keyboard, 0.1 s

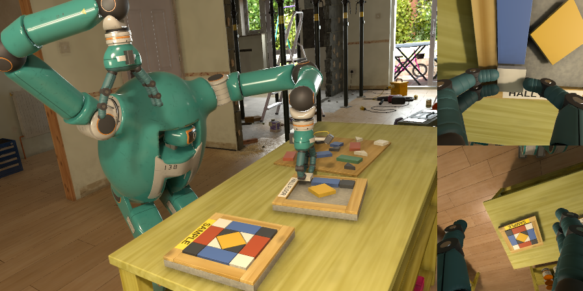R -231 142 895, 0 100 0, 77 0 64, 126, tips 0 -75 146, 12 74 147, -12 74 147. L 217 427 1034, 0 100 0, -45 0 -89, 31, tips 0 26 130, 12 -22 131, -12 -22 131. Base. Camera 468, -3 28 96, 99 10 0

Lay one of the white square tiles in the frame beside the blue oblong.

L> f2 x15
